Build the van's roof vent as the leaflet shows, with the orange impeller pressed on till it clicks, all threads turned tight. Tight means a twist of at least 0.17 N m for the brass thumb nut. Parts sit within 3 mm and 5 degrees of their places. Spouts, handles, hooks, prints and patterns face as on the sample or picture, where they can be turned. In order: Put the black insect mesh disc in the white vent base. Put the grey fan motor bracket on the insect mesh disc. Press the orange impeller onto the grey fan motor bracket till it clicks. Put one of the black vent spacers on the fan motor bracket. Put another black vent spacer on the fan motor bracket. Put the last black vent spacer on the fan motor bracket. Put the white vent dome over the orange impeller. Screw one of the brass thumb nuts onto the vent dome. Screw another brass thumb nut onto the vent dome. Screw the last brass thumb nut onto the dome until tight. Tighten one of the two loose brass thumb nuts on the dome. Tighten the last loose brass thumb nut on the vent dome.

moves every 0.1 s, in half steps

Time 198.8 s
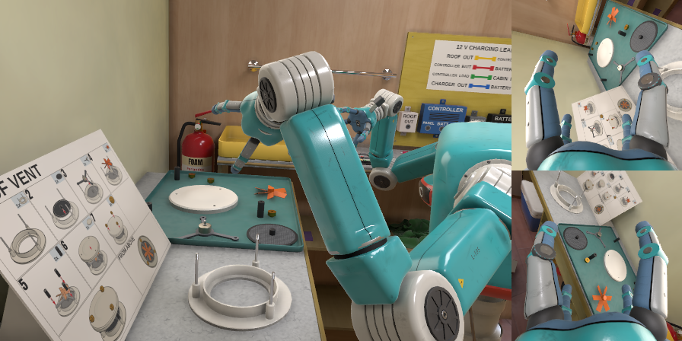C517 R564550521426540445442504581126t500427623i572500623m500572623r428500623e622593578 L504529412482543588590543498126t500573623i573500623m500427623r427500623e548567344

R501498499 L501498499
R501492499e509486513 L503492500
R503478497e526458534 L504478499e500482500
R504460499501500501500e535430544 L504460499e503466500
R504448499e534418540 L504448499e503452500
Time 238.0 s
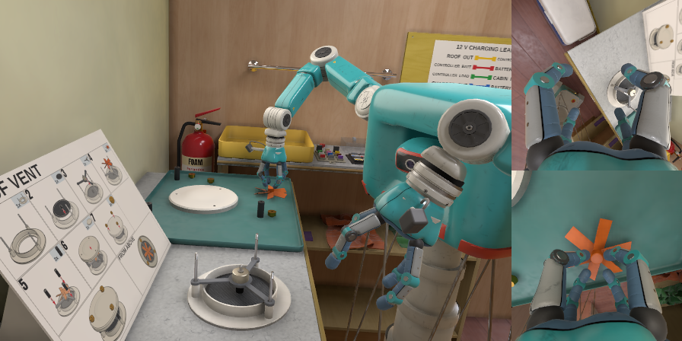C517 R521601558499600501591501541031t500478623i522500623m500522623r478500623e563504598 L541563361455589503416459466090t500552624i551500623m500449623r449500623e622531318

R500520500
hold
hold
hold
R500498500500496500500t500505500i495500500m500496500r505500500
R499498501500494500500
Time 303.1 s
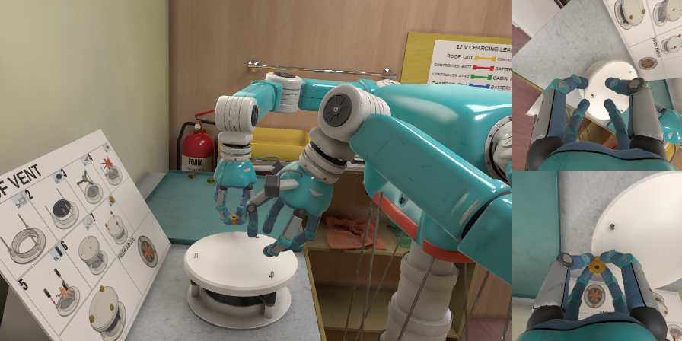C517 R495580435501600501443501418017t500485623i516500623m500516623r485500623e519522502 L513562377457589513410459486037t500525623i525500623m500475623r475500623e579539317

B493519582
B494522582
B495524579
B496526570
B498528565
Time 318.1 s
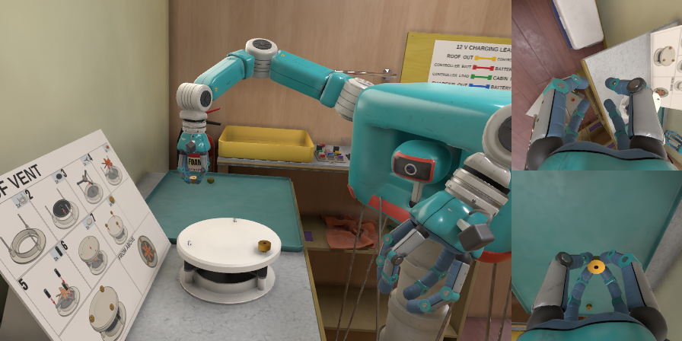C517 R465580497500600500422500563017t500484623i515500623m500515623r484500622e505502552 L549563351455589498421459455037t500525623i525500623m500475623r475500623e632540319

R520490386500428500500
R520490383497428500500
R522492382497426500500
R520492383500426500500e480508404
R520494383500426500500e487506400
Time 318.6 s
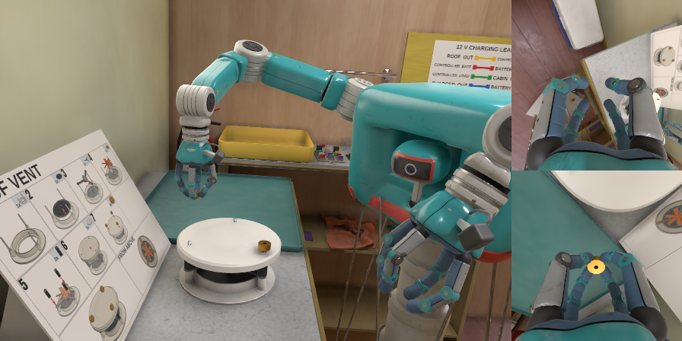C517 R470579465500600500400500500017t500484623i515500623m500515623r484500622e497505529 L549562351455589497421459455037t500525623i525500623m500475623r475500623e632540319

R520494383499426501500
R521496385499426501500
R520500386500426500500
R519502385500430500500
R520502383500444500500
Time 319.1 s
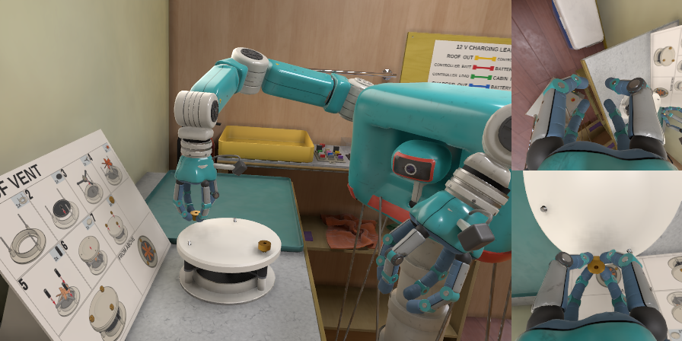C517 R475579434500600500422500437017t500484623i515500623m500515623r484500622e497511500 L549563351455589498421459455037t500525623i525500623m500475623r475500623e632540319

R520504389499460501500
R518506404499478501500
R514506427500490500500
R509502459
hold
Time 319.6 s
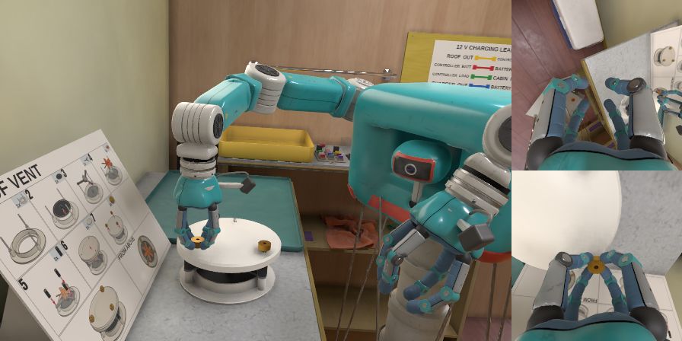C517 R478580411500600501437500422017t500484623i515500623m500515623r484500622e506518477 L549563351455589498421459455037t500525623i525500623m500475623r475500623e632540319

hold
hold
R498496507
R492496518
R485496533
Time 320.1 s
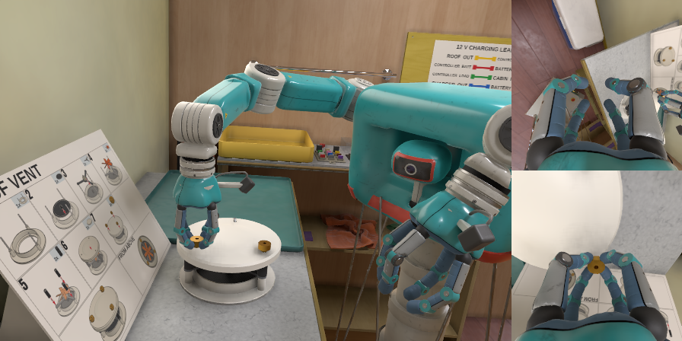C517 R478580413499600500437500423017t500484623i515500623m500515623r484500622e505518479 L549563351455589498421459455037t500525623i525500623m500475623r475500623e632540319

R481494545
R483494543
R486496535
R492496521
hold
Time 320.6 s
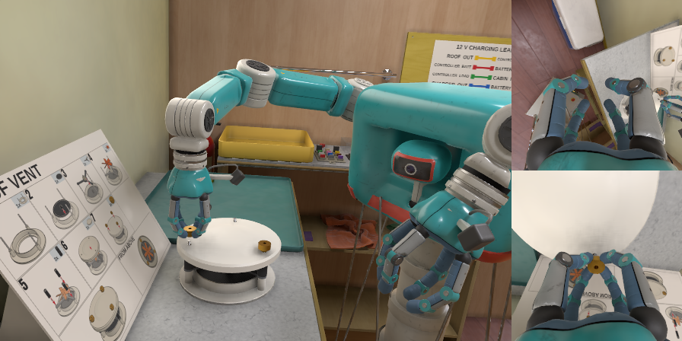C517 R473580422500600500437500423017t500484623i515500623m500515623r484500622e501516488 L549563351455589498421459455037t500525623i525500623m500475623r475500623e632540319

hold
hold
R503498500501490501500m501478487
R503500500501480501500
R503504500500472500500
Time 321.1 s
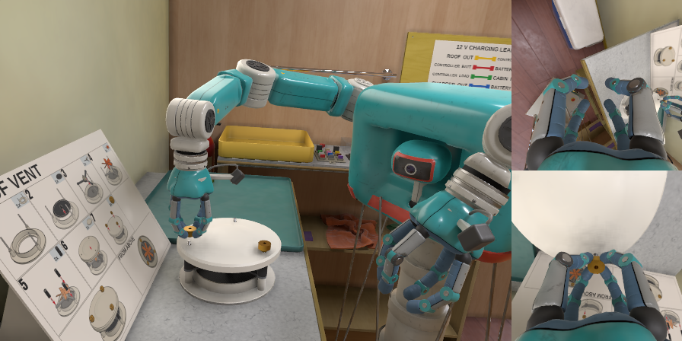C517 R473580422499600501444500417017t500484623i515500623m500515623r484500622e501516488 L549563351455589498421459455037t500525623i525500623m500475623r475500623e632540319

R503508500500470500500
R501510501500478500500
R503508500500486500500
R501506501
R501504501
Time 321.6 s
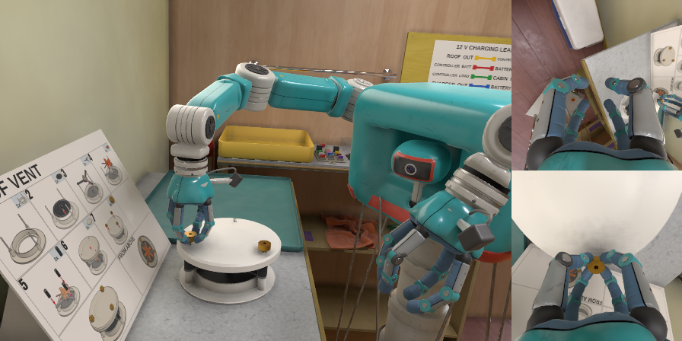C517 R474583422499600501458500409017t500484623i515500623m500515623r485500622e501518487 L549563351455589498421459455037t500525623i525500623m500475623r475500623e632540319

R501502501
hold
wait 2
R500502503
R500500503
R499500501
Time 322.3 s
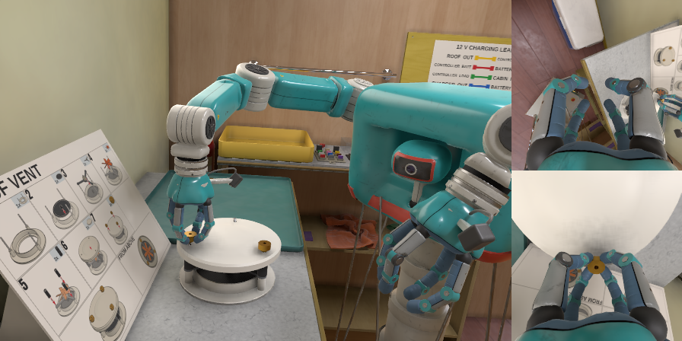C517 R474583422499600501458500409017t500484623i515500623m500515623r485500622e501518487 L549563351455589498421459455037t500525623i525500623m500475623r475500623e632540319

hold
R500500500
Ri478499487m501478488r521499488
R503500500
R506500500i478499487m501478488r521499488e501492501
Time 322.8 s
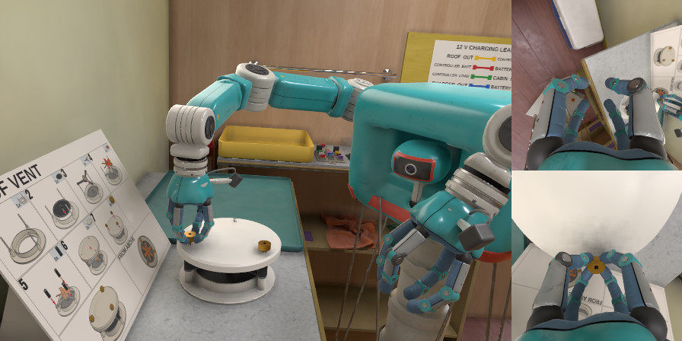C517 R473583422499600501457500409017t500484623i515500623m500515623r485500622e501518487 L549563351455589498421459455037t500525623i525500623m500475623r475500623e632540319

Ri478499487m501478487r521499488
R506500503500500500500i478499487m501478487r521499488
R503500506i478499487m501478487r521499488
Ri478499487m501478487r521499488
R498500504i478499487m501478487r521499488
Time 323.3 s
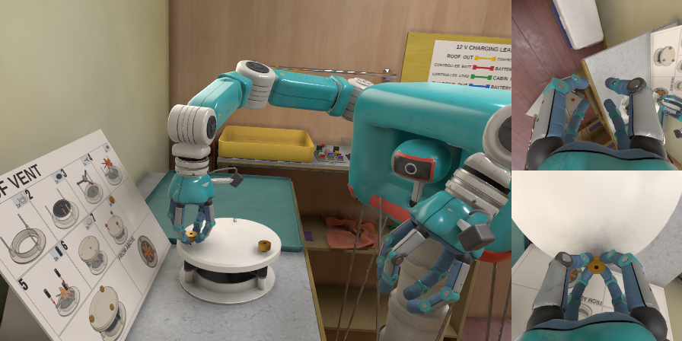C517 R474583422499600501458500409017t500484623i515500623m500515623r485500622e501517488 L549563351455589498421459455037t500525623i525500623m500475623r475500623e632540319

R497500503i478499487m501478487r521499488
Ri478499487m501478487r520499488
R499500501i478499487m501478487r520499488
R500500500i478499487m501478487r521499488
R501502499m501478487r520499488
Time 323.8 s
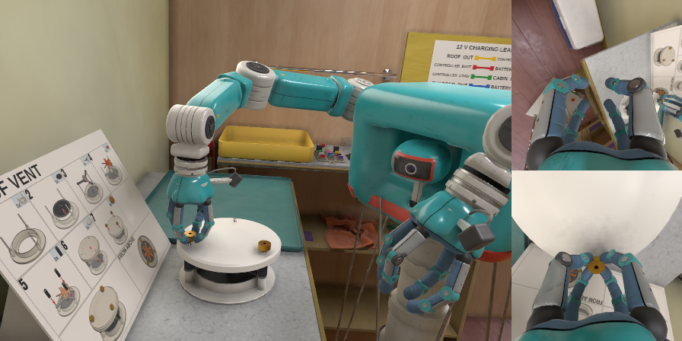C517 R473583422499600501458500409017t500484623i515500623m500515623r485500622e501517487 L549563351455589498421459455037t500525623i525500623m500475623r475500623e632540319

Rm502478487r520499488
R503502500m502478487r520499488
Rm502478487r520499488
Rm502478487r520499488
Rm502478487r520499488
Rm502478487r520499488
Rm502478487r520499488
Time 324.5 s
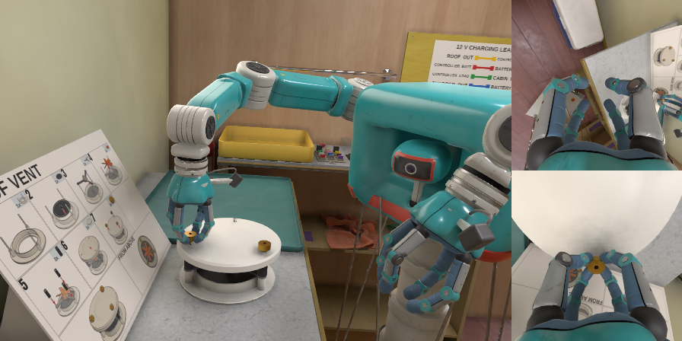C517 R473583422498600501458500409017t500484623i515500623m500514623r485500622e501517487 L549563351455589498421459455037t500525623i525500623m500475623r475500623e632540319

R501502501i478499486m502478487r520499488
R499500501i478499486m502478487r520499488
Ri478499486m502478487r520499488
R499500501m502478487r520499488
R500496500i478499486m502478487r520499488
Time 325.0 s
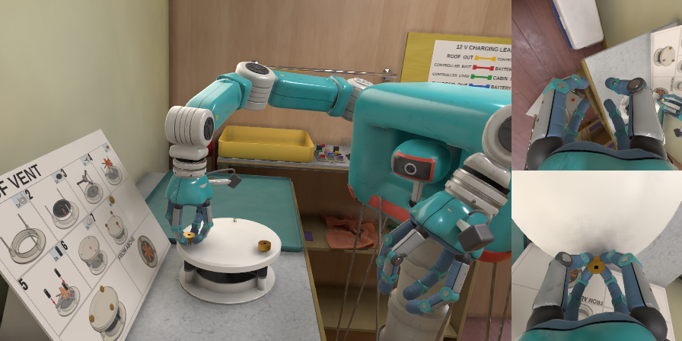C517 R473584422499600501458500409017t500484623i515500623m500515623r485500622e501517487 L549563351455589498421459455037t500525623i525500623m500475623r475500623e632540319

R501494499i478499487m502478487r520499488
R503496497i478499487m502478487r520499488
R503496497i478499486m502478487r520499488
R504496496i478499486m502478487r520499488
R506496497i478499486m502478487r520499488
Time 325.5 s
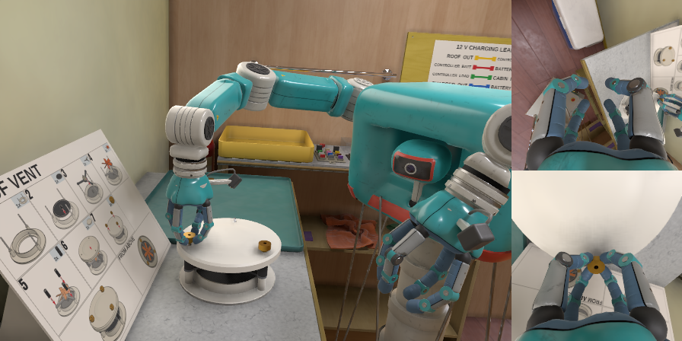C517 R473584421499600501457500410017t500484623i515500623m500514623r484500622e501518487 L549563351455589498421459455037t500525623i525500623m500475623r475500623e632539319

R507496499i478499487m502478487r520499488
R507496502i478499487m502478487r520499488
R506498503i478499487m502478487r520499488
R505498506i478499487m502478487r520499488
Ri478499487m502478487r520499488
